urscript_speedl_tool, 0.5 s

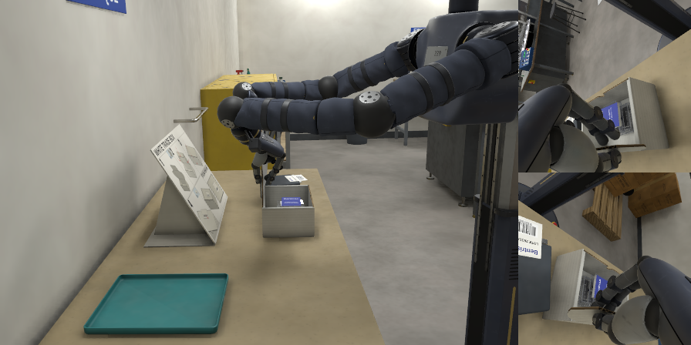R 13 329 1506, -17 91 -37, 91 0 -42, 0, tips 14 41 124, 23 52 125, 5 56 125, -10 42 57, -22 42 51. L 8 327 1210, -16 91 37, -92 0 -38, 9, tips 15 -28 125, 24 -52 126, 6 -53 125, -10 -40 66, -21 -39 60. Base. Camera 508, -1 25 97, 100 3 0

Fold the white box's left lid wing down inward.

speedl(in_tool([0.001, 0.033, -0.001, 0.19, 0.00, 0.43]), a=5) # right
rq_move(255) # right
set_thumb([0.000, 0.000, 0.000]) # right
set_index([0.000, 0.000, 0.000]) # right
set_middle([0.000, 0.000, 0.000]) # right
set_ring([0.000, 0.000, 0.000]) # right
set_little([0.000, 0.000, 0.000]) # right
speedl(in_tool([0.001, -0.031, 0.000, -0.19, -0.01, -0.43]), a=5) # left
rq_move(255) # left
set_thumb([0.004, -0.045, -0.014]) # left
set_index([-0.006, 0.018, -0.008]) # left
set_middle([-0.003, 0.016, -0.011]) # left
set_ring([0.000, 0.000, -0.009]) # left
set_little([0.000, 0.000, -0.007]) # left
set_base([0.000, 0.000, 0.000])
